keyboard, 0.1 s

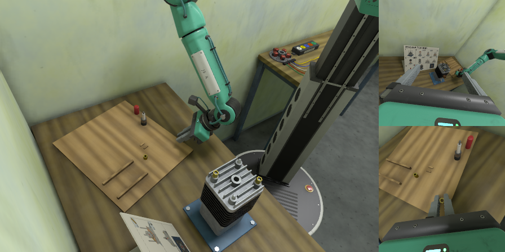R 45 700 603, -63 77 9, 13 0 99, 11. L 537 233 184, -94 34 9, -1 -29 96, 110. Camera 754, 8 72 68, 99 -11 0

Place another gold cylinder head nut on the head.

R> d5 r19 s11 q2 x4
